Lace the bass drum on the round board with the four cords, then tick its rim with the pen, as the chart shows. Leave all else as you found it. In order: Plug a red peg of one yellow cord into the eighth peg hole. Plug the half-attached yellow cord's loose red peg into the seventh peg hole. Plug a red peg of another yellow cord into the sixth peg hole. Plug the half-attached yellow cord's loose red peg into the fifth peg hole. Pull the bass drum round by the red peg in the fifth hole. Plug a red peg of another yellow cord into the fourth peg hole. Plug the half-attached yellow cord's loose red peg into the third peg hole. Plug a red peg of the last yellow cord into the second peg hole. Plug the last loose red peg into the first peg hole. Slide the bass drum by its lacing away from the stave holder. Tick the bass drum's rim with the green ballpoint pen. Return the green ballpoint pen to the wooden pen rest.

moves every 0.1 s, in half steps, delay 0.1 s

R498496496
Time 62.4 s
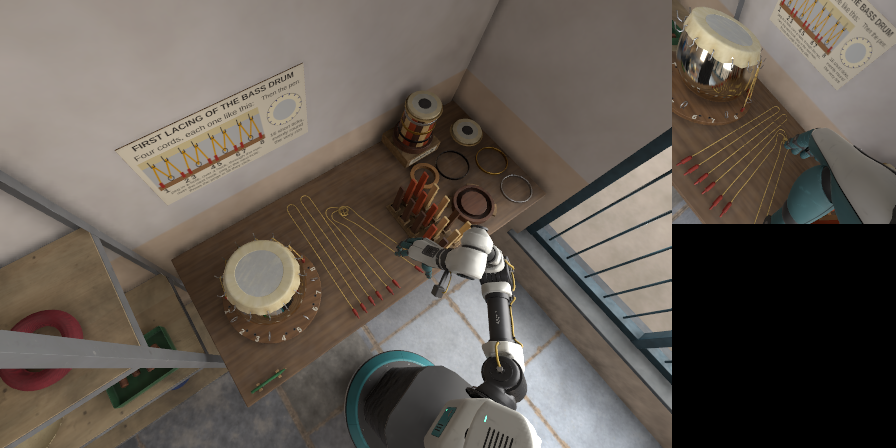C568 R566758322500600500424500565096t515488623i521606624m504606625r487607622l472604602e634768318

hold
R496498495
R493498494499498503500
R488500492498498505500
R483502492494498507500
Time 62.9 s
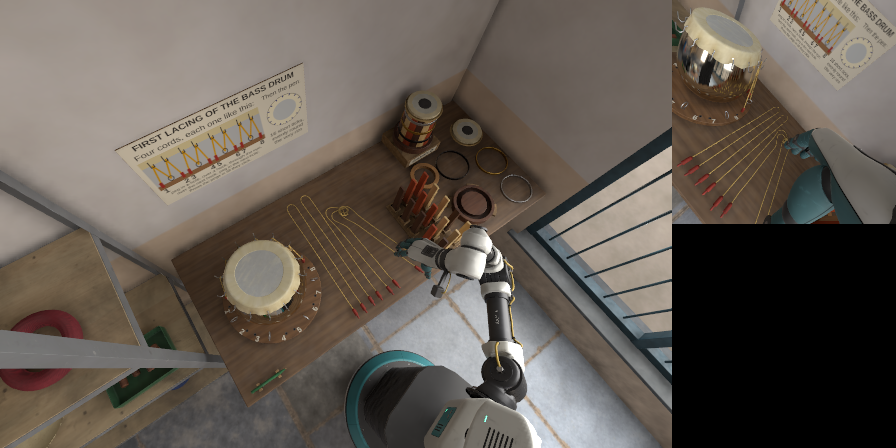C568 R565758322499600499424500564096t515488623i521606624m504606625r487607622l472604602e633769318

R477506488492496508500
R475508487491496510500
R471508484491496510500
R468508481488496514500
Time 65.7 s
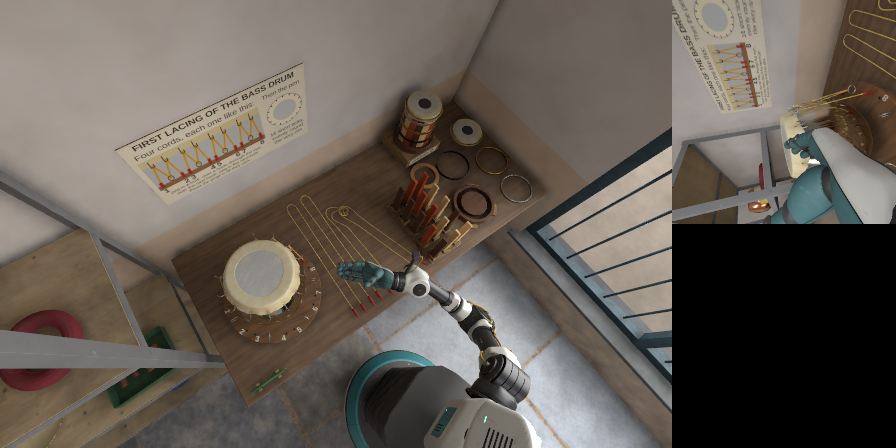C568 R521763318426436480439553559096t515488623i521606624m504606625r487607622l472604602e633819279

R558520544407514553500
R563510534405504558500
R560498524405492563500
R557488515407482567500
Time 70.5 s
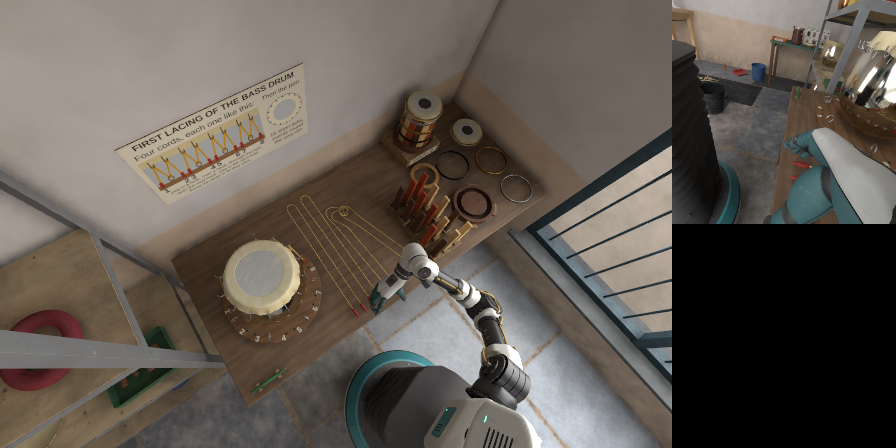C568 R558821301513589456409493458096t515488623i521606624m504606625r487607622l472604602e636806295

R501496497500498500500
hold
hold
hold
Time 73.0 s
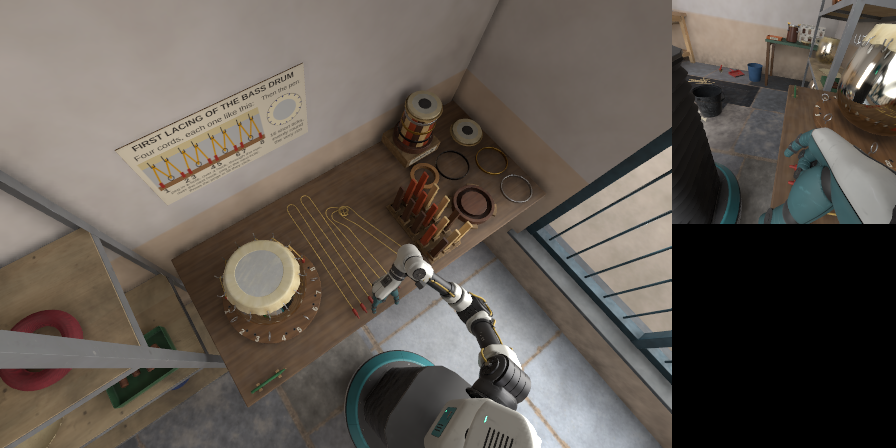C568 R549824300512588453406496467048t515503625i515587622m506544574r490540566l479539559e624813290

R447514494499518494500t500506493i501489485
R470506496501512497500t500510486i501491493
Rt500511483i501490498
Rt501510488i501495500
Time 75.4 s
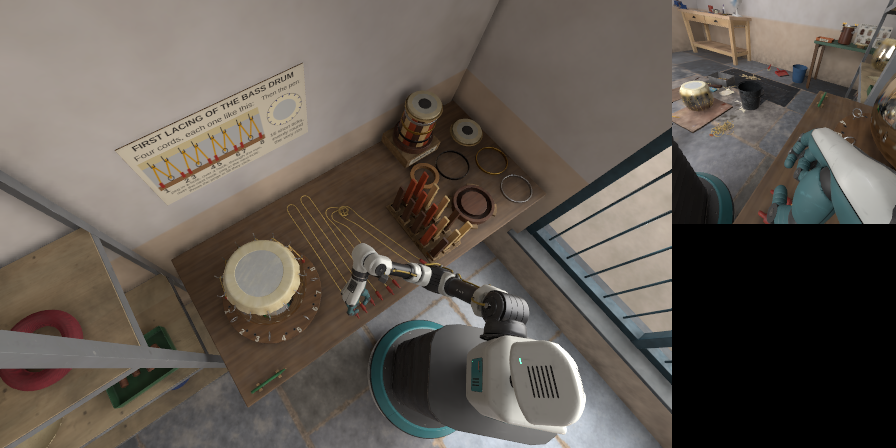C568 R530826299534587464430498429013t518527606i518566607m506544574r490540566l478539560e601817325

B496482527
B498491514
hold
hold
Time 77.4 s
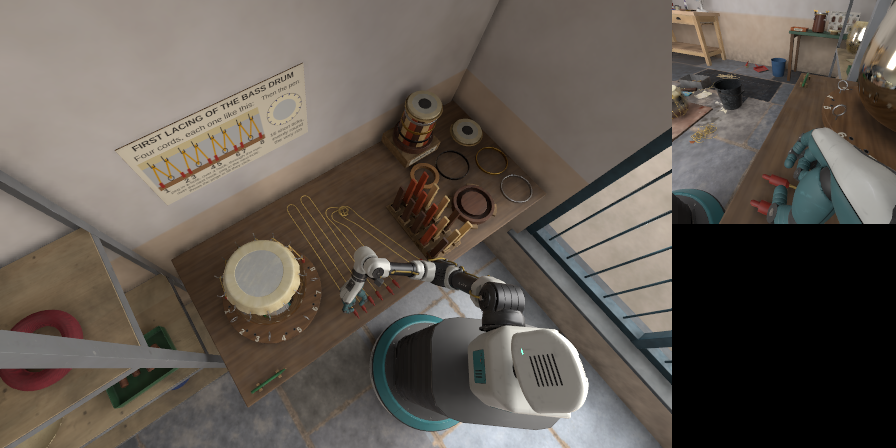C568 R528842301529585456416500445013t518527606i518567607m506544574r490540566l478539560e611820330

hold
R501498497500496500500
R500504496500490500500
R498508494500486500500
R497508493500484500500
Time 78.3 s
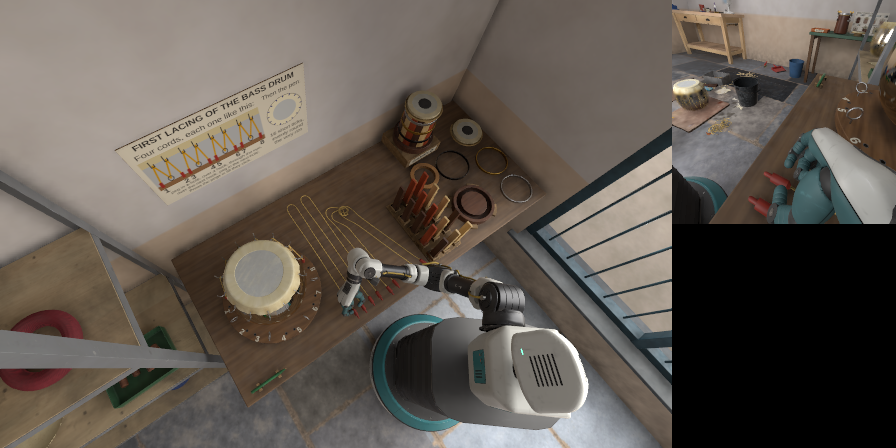C568 R528845300536585461427500432013t518527606i518567607m506544574r490540566l478539560e604821325

R498508494500484500500
R499508494500484500500
R499508494501484502500
R499508494500486500500
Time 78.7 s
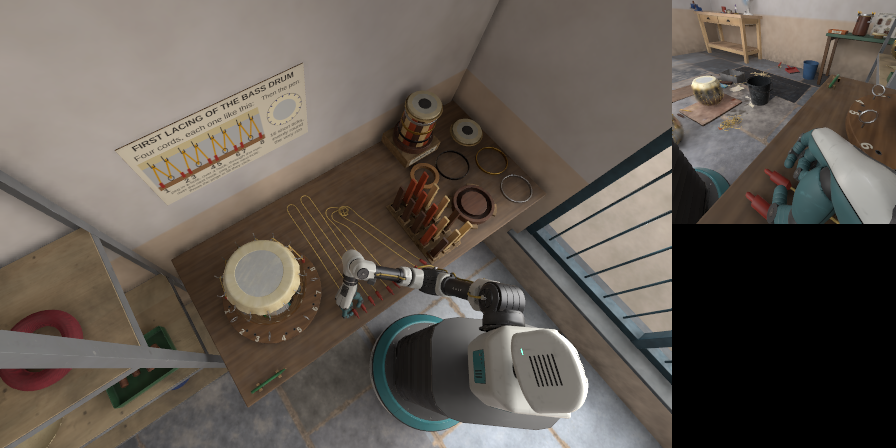C568 R527848300540585465435500424013t518527606i518567607m506544574r490540566l478539560e599821321

R498508494500488500500
R498508496500492500500
R501508497
R501508497
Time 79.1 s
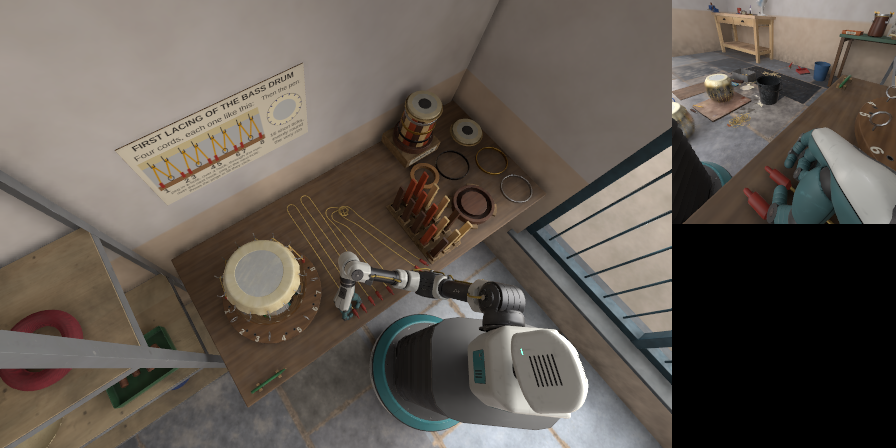C568 R527850299543584468440500420013t518527606i518567607m506544574r490540566l478539560e596821319

R501510497
R501510497
R502508499
R502506499
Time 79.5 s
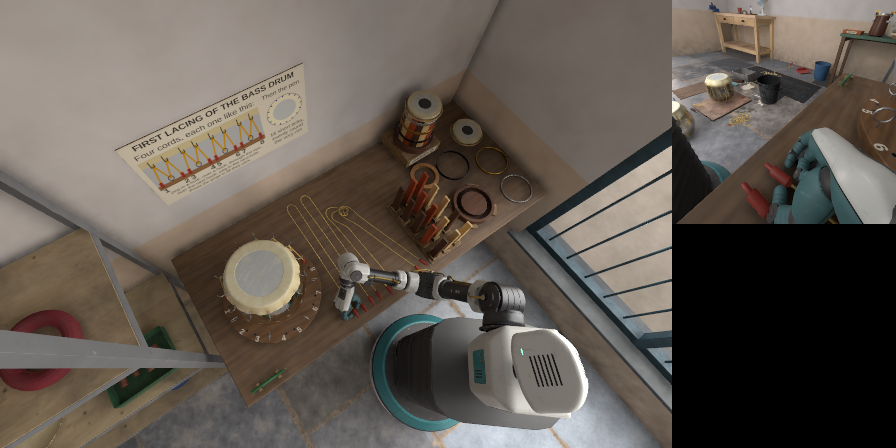C568 R527852299542584467440499420013t518527606i518567607m506544574r490540566l478539560e596821318

R502504499
R502496499t499500500
Rt498500501
hold
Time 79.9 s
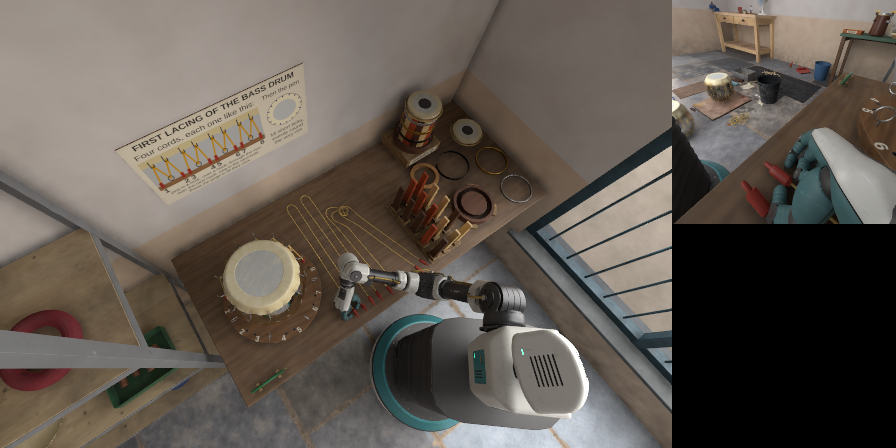C568 R527852299542585468440500420013t518527606i518567607m506544574r490540566l478539560e596821318

hold
hold
hold
R501500497t500505500i500495500
R501502497500498500500
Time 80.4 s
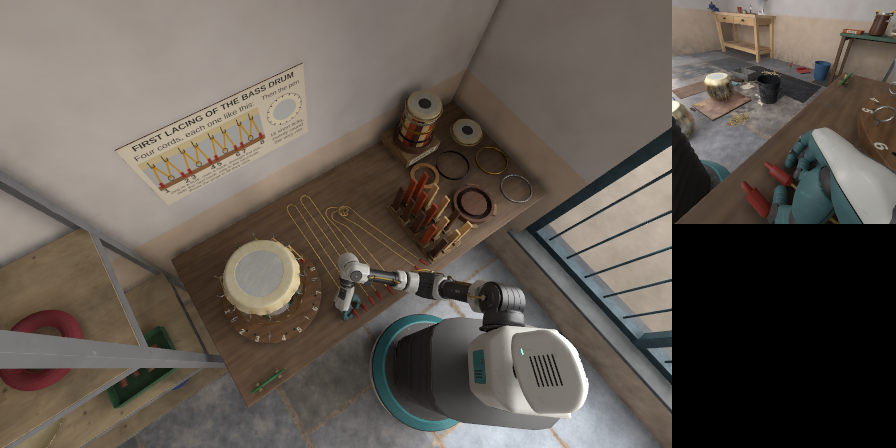C568 R527852299542585468440500420012t517528607i518566608m506543574r490540566l478539560e596821318

hold
Ri501495500
hold
Rt499502500i500495500
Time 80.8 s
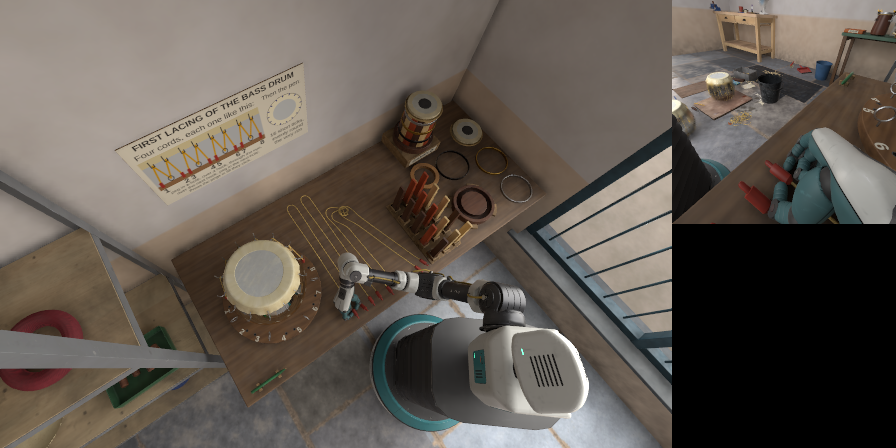C568 R527852299543585468440500420006t518531607i518560608m506543574r490540566l478539560e595821318

Rt499503500i500495500
Rt499500500i500499500
Rt500504498i501496498m500500499r500500499l501500499
Rt500508496i502493496m500500497r500500497l501500497
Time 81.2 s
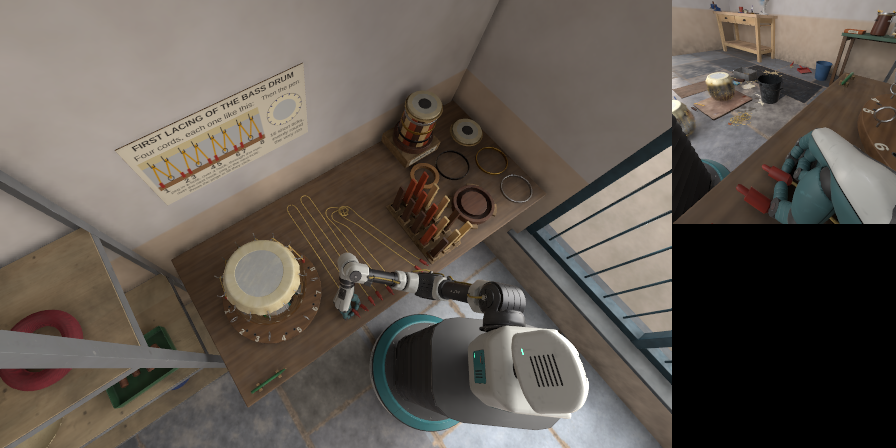C568 R527852299543585468440500420004t519532606i519558608m506543574r490540566l479539560e595821318

R503496497t500510495i502491495
R503490497t500509496m500500497r500500497l501500497
R501478497t500507497i500492496m500500497r500500497l501500497
R502466499t501504499i500495498m500500497r500500497
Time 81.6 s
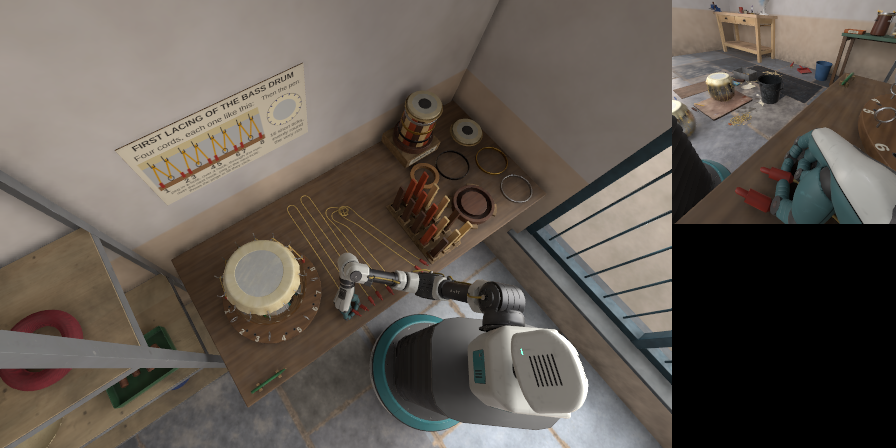C568 R527851299543584468440500420002t517534605i519557607m506543570r490540562l479539556e596821318

R502454499t500503499m500500497r500500497l500500498
R501448497i501495498m500500497r500500497l500500498
R501454497m500500497
R501468497m500500497r500501498l500501498
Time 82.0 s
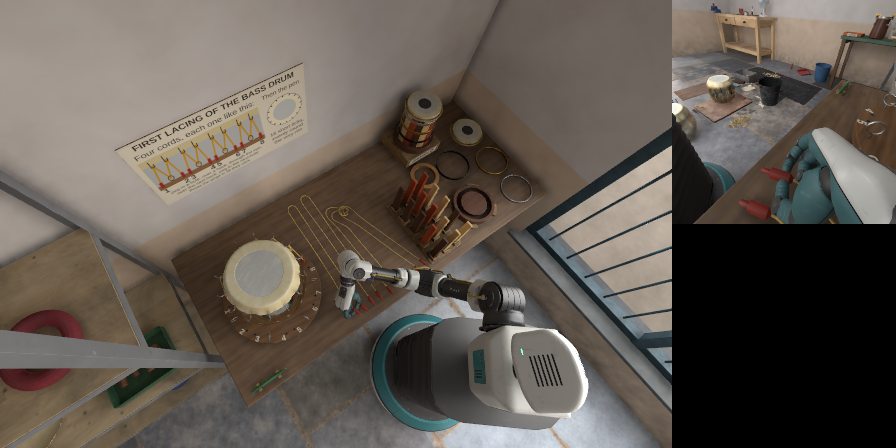C568 R527842299542585468440500420002t517534606i519558608m506544566r490540559l479539553e595820321

R502482499
hold
Rt501503499m500501499r499501499l500501499
hold
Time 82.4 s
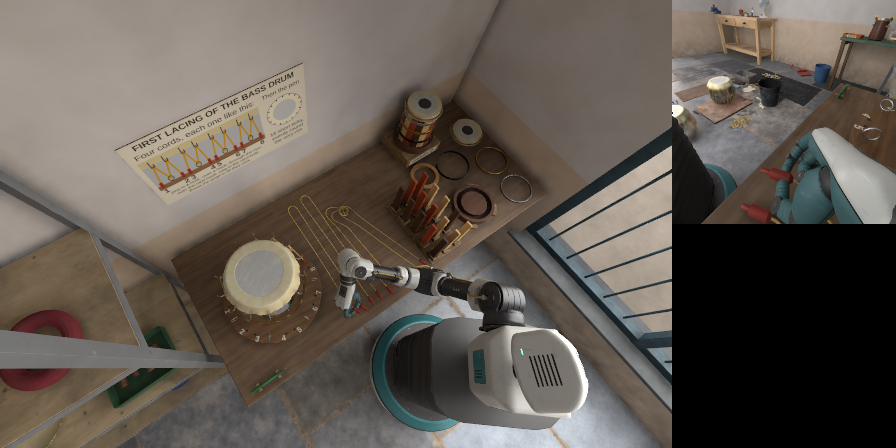C568 R527840299543585468440500420002t517534606i518558608m506544564r490541558l479540552e595819322

hold
R496494506501498508500r500502499l500501500
R489492516502496514500
R481486528502492525500
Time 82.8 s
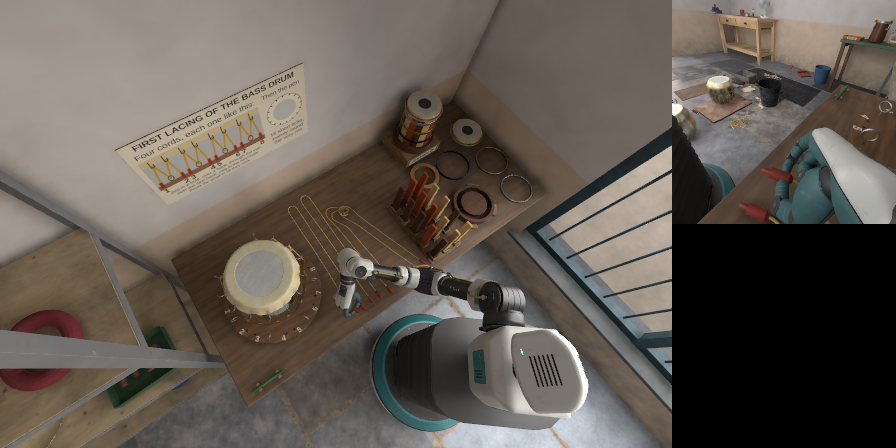C568 R526840301539587469442497419003t518534606i518558608m506545564r490542556l478542552e595819323

R475482537503488532500
R471478543504484535500
R471476543504484535500
R471474543506482534500
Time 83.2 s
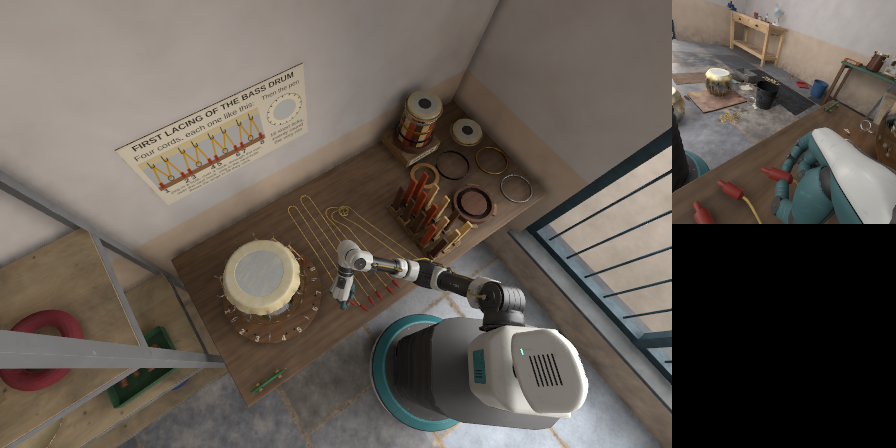C568 R519837309521594474452487413003t518534606i518558608m506545564r490543556l478542552e593815329

R471470543505482533500t500504498
R471470543505482533500t500503498
R473472542507482532500
R475472543508482534500
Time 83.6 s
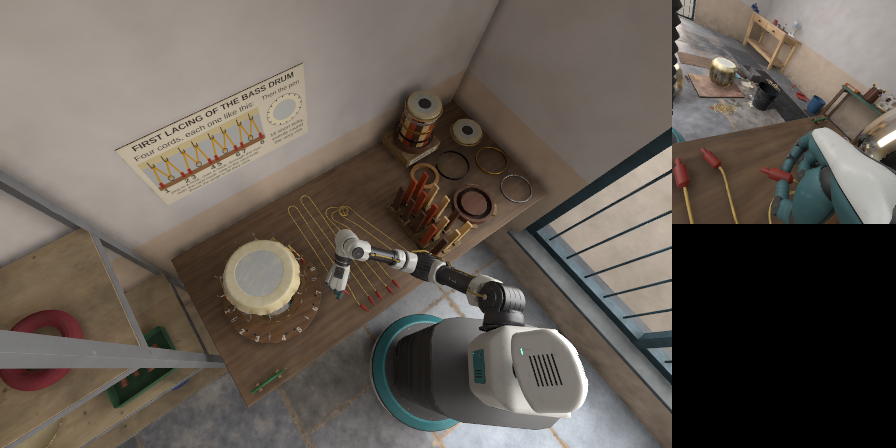C568 R512831319501598479468481407003t517534606i518558608m506545564r490543556l478542552e590810335

R474472542506482534500
R475472543506484534500t501504498
R474474542508484534500t501503498
R472474541506484534500
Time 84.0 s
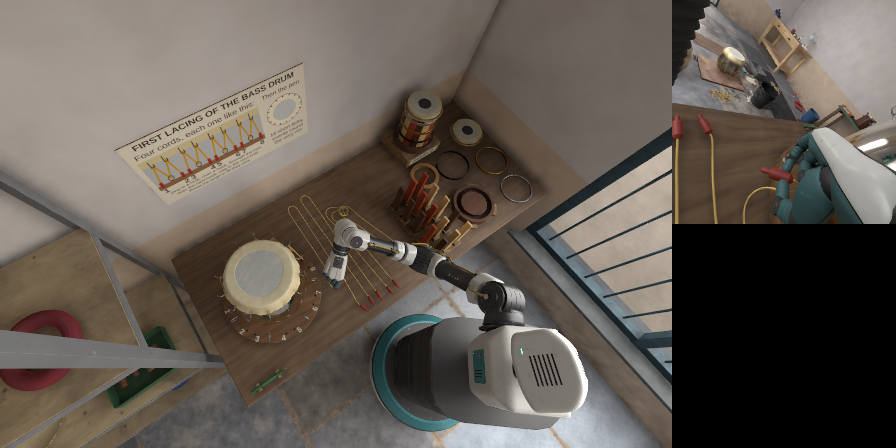C568 R506827328480596483484479403003t518534606i518558608m506545564r490543556l478542552e589805340

R469472540506484534500
R469472540506484534500
R468470538509484535500
R471470539509486535500
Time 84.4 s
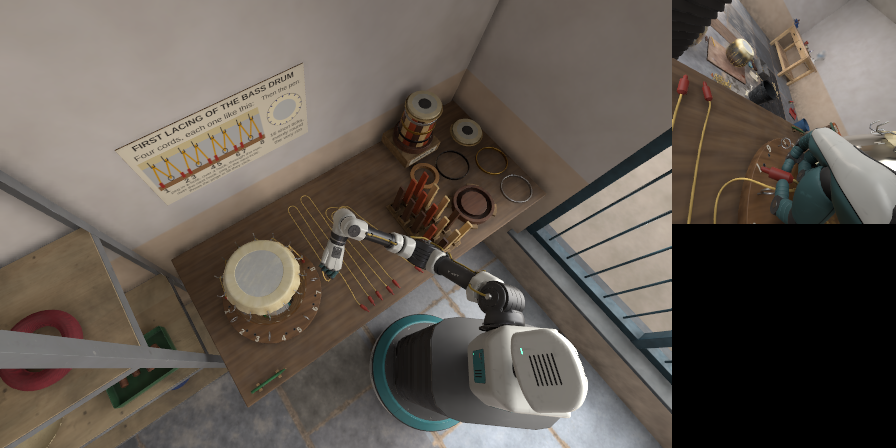C568 R498821337459590483500482402002t518534606i518558608m506545564r490543556l478542552e587800344

R473470538507488536500
R477470538507488536500
R480470539507488536500
R484468539507490536500
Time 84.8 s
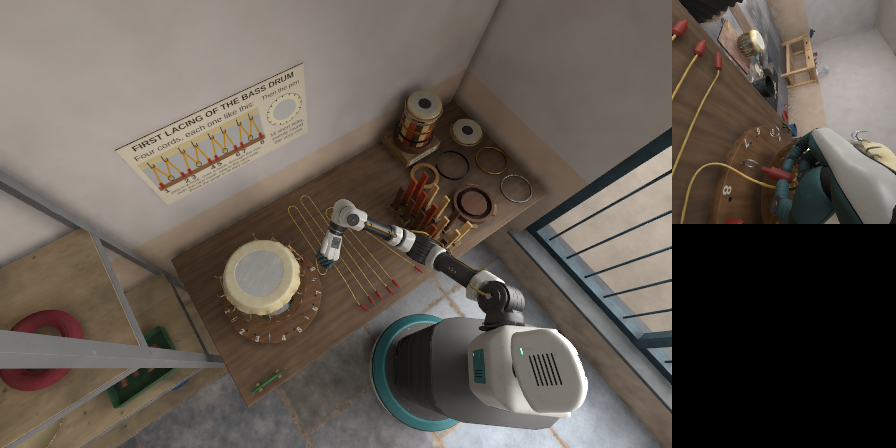C568 R492815345439577483513488402002t518534606i518558608m506545564r490543556l478542552e586796347

R489466540507490536500
R491464539505490537500
R494464535504492535500
R497472529504494529500
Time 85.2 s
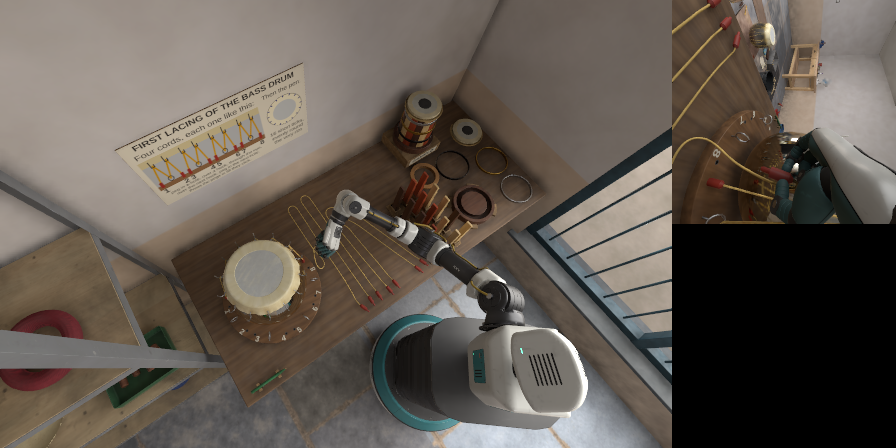C568 R489808353423561481521496402002t518534606i518558608m506545564r490543556l478542552e588791352

R498478520505496522500t499503499
R500486511503498512500
hold
hold
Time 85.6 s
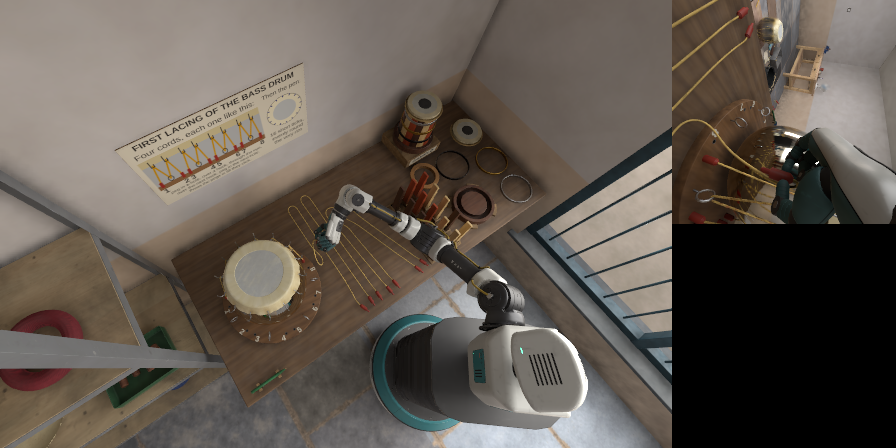C568 R488805356417553480523500403003t517534606i518558608m506545564r490543556l478542552e589790354

hold
hold
hold
hold
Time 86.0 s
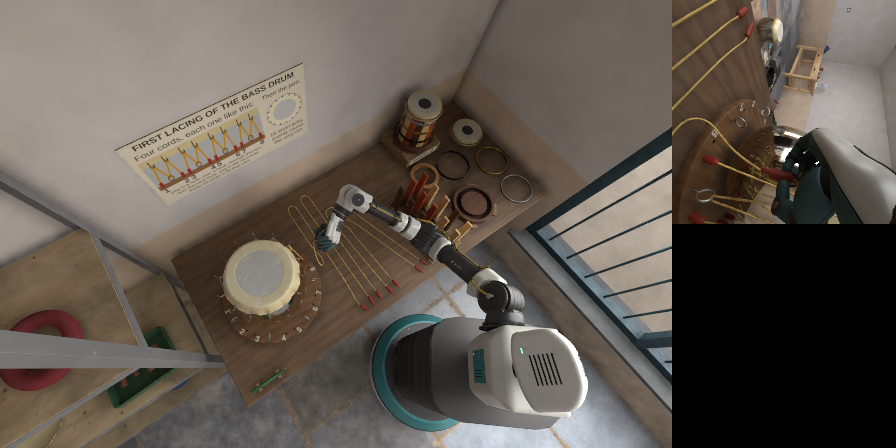C568 R488806356417553480523500403003t517534606i518558608m506545564r490543556l478542552e590790354

hold
hold
hold
R501512497
R502530499
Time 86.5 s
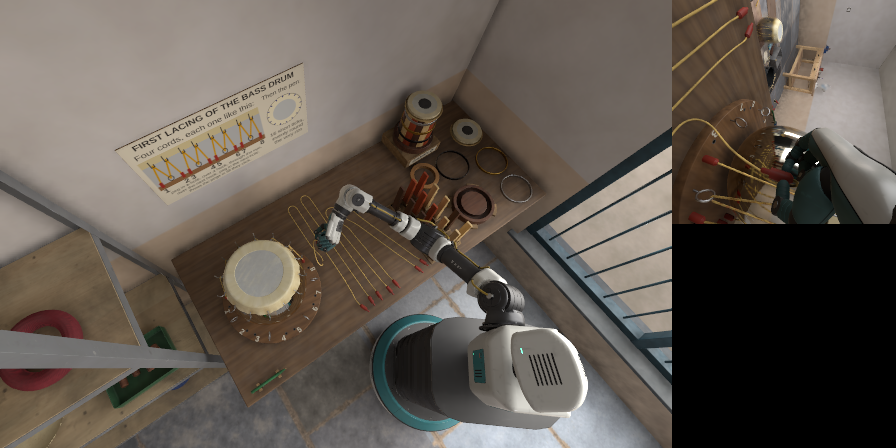C568 R488806356417553480523500403003t517534606i518558608m506545564r490543556l478542552e589790354

R502556499
R501572502500498500500
R501584502
R500580500t501503498i501494497
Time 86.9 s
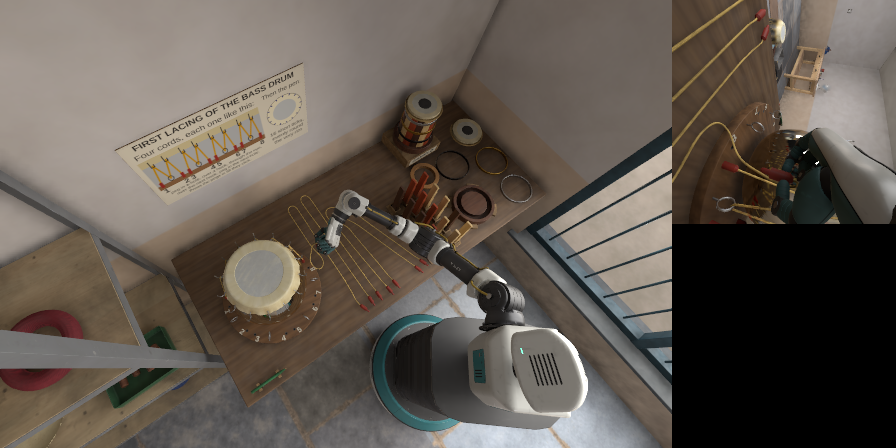C568 R488821357418553479524500403003t517534606i518558608m506545564r490543556l478542552e588793350

R498572494i501495497
R494560485500500500500
R486538473i501494497
R479520461t500503499i501495497
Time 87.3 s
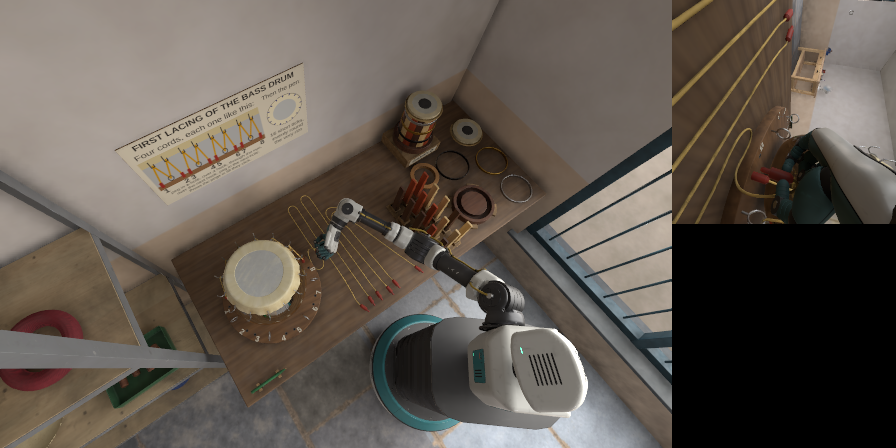C568 R486834355418553479525499403002t517534606i519558608m506545564r490543556l478542552e584796346

R476506454
R476504454
R480504459
R482502464
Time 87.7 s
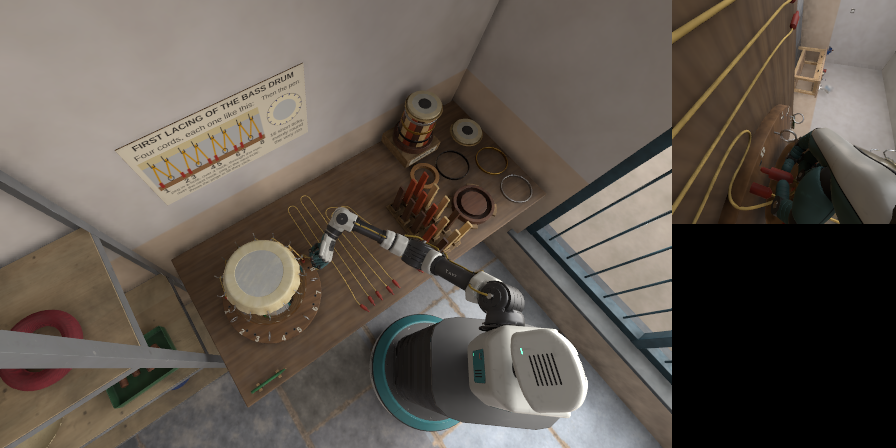C568 R481836346418553479525500403003t517534606i519558608m506545564r490543556l478542552e581799341

R489500474
R493498483
R499496492
hold
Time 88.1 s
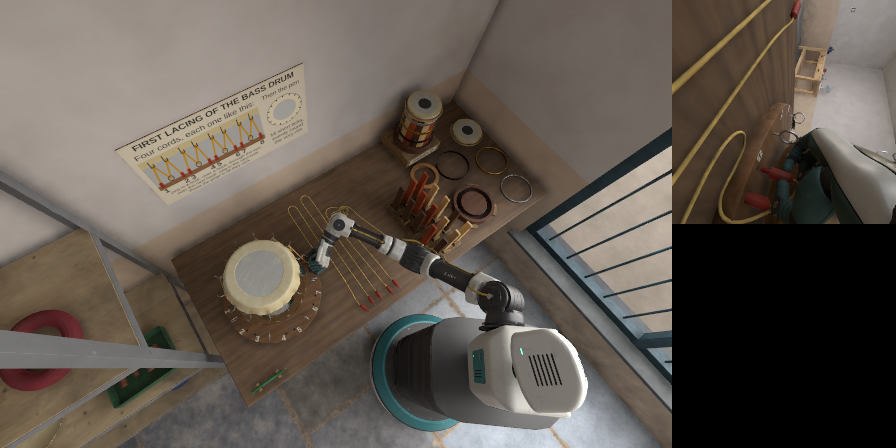C568 R479837342418553479524500403003t517534606i519558608m506545564r490543556l478542552e580800339

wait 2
R502498499
R502500499
R501502497502500499500
R501504497
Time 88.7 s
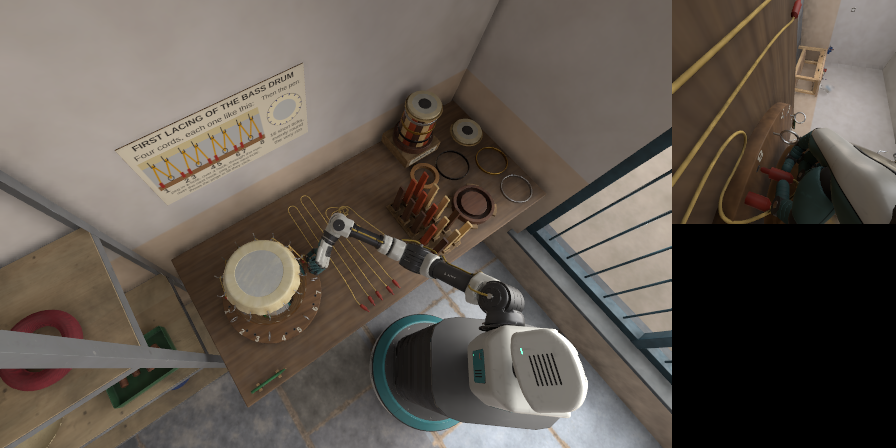C568 R479838343418553479524500403003t517534606i519558608m506545564r490543556l478542552e579800338

R501502497
R501502497
R501502497
R503504497
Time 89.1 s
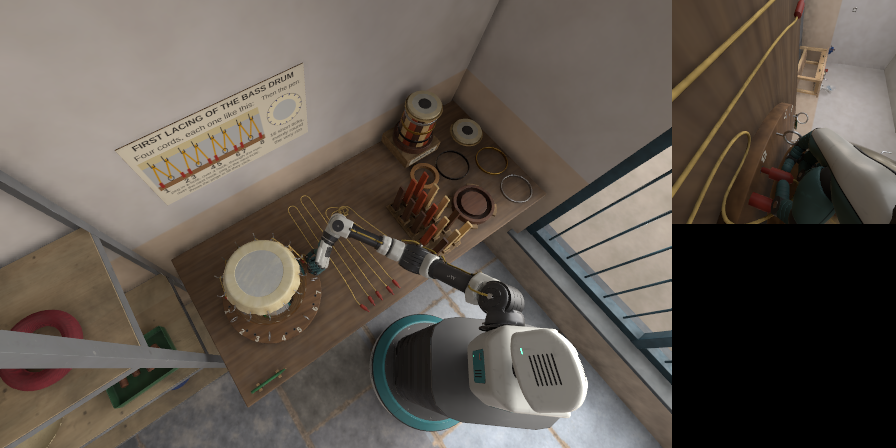C568 R478839342418553479524500403003t517534606i519558608m506545564r490543556l478542552e579799338

hold
R504500498
Rt502504498i501494498
Rt502505497i501493497
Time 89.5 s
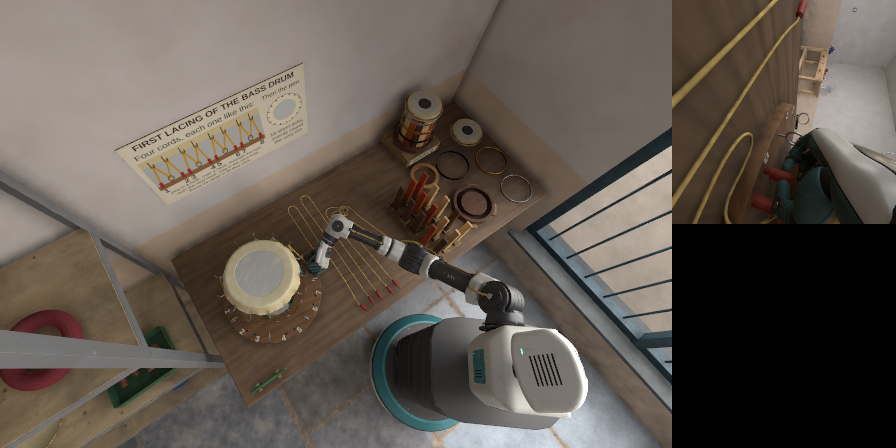C568 R478840342418553479524500403003t517534606i519558608m506545564r490543556l478542552e579799338

Rt501506497l500500499
Rt501509495i501490494
Rt502515492i503484490l501500500
R501498497t503520488i504480486
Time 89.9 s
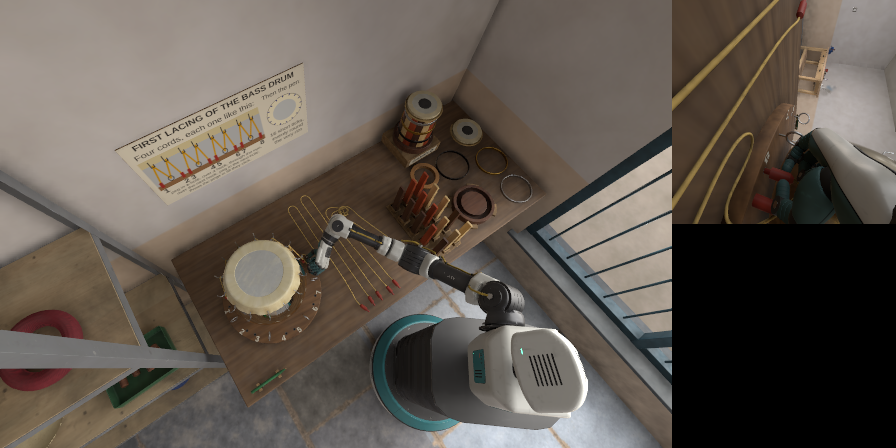C568 R478840342418553479524500403002t517534605i518557608m506545564r490543556l478542551e579799338

R501502497
R502506499t503520488i504479486
R502508499m500501499
R502508499
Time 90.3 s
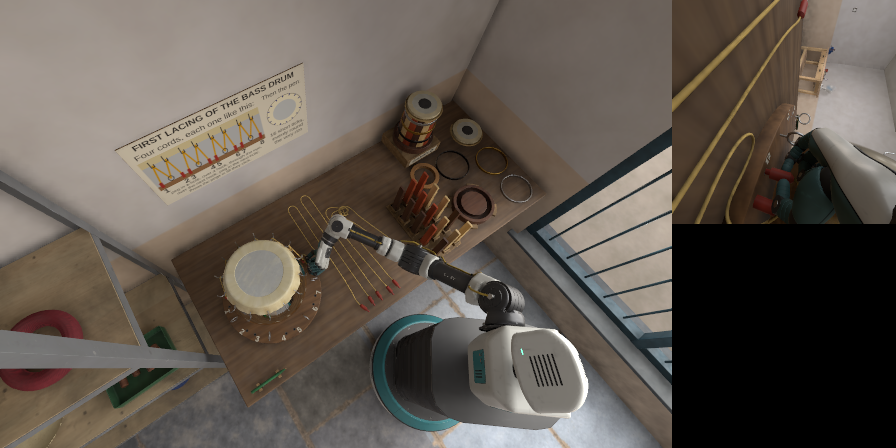C568 R478841342418553479525500403001t517535605i519557608m506545564r490543556l479542551e578799337

R504512498
R504516500
R504518500
R504520500
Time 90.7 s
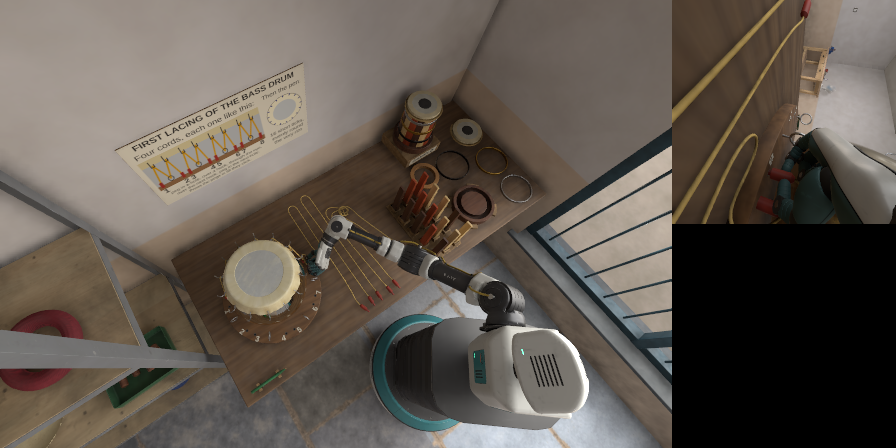C568 R478842342418553479525500403002t516535605i519557608m506545563r490543556l479542551e577799337

R502518499
R504522498
R504526498
R504528498
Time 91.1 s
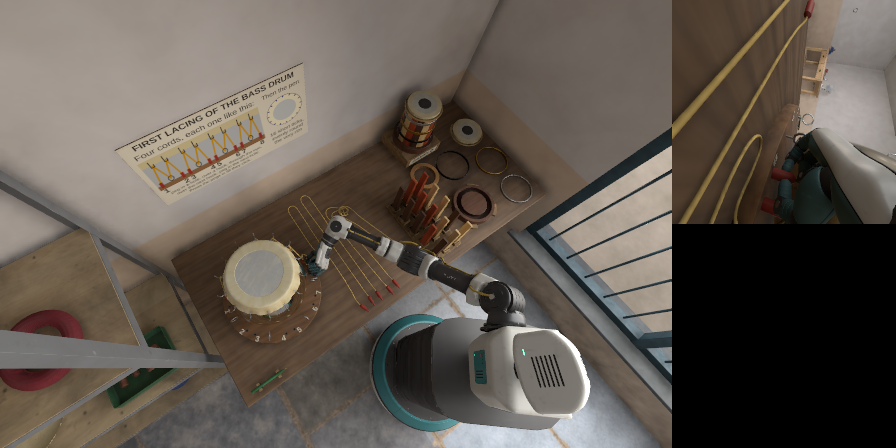C568 R478843342417552479525500403001t515536605i519558608m506545563r490543556l479542551e576798337

hold
hold
hold
R504516498t503510496i502488494
R504514498t501500500i500499500
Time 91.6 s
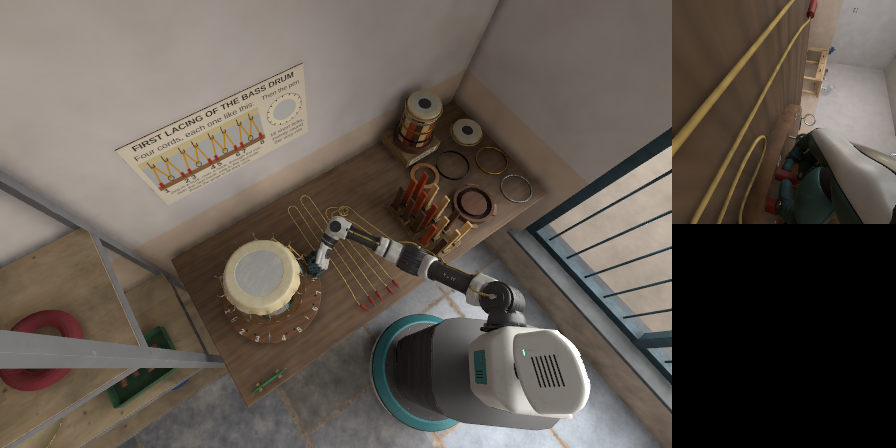C568 R478844342418553479525500403001t514536605i518558608m506545563r490543556l479542551e576798336

R504510498t500498500i500502500
R501498497501500502500t500495501i500504499
R501492497t500492501i499508500m500499503r500499502l500499501
R503486497t502491501i499508500m500499506r500498504l500498504
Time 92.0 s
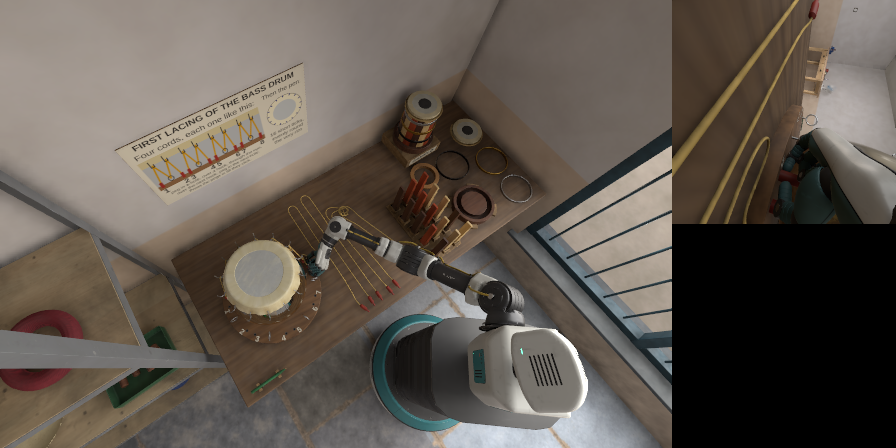C568 R478845343418553479524500403008t514531606i518562608m506545563r490543557l478542552e576799337

R511482500t503497501r500499503l500499503
R518478501i500501500m500500506r500499507l501499505
R528466503500492500500m500500505r500499505
R535454506500484500500t501501500m500499505r500499505l501499504
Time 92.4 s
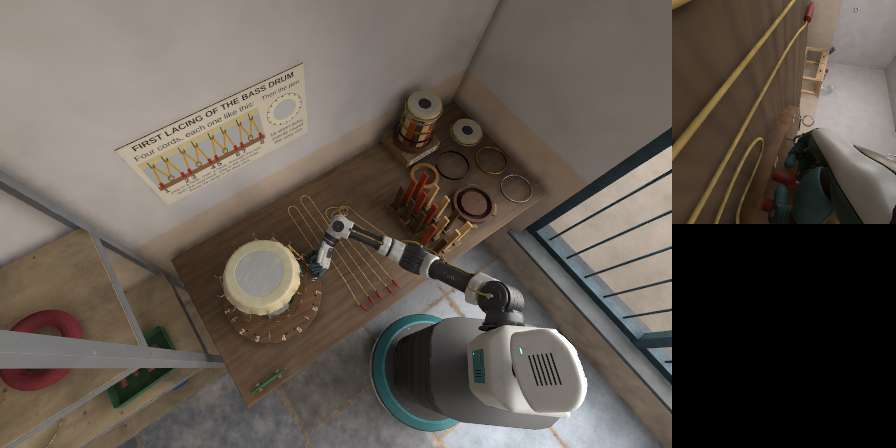C568 R481841343418553478526500403013t517527607i517567608m506544571r490541564l479540557e581800339

R543438514498474501500i500499500l500500502
R548432514498468501500l500500502
R540438511500470500500l500500501
R528454505500478500500
